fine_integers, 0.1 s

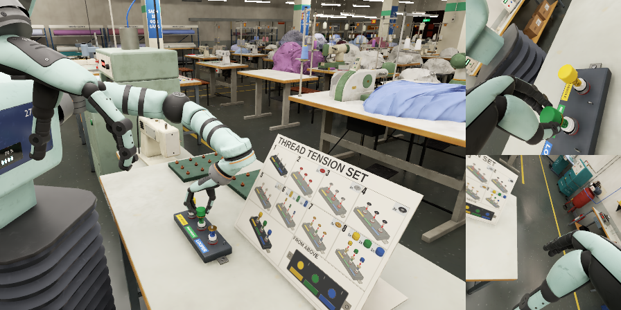R 468 -309 1224, 0 0 -100, 100 0 0, 81, tips 13 -10 103, 18 89 104, 3 90 105. L 461 142 883, -4 -1 -100, 100 9 -4, 18, tips 14 -24 104, 19 -55 105, 5 -54 105. Base. Camera 664 -575 1336, -14 92 -37, 99 15 -1
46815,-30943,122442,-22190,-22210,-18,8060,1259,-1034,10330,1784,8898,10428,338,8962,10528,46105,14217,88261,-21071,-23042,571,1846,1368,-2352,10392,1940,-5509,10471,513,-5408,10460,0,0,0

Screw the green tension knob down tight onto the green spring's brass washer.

46751,-31010,122448,-22193,-22213,-30,8060,1258,-1031,10331,1785,8896,10429,337,8961,10529,45940,14191,88418,-18474,-25251,300,1754,1368,-2252,10392,1940,-5609,10471,513,-5508,10460,-2,11,2
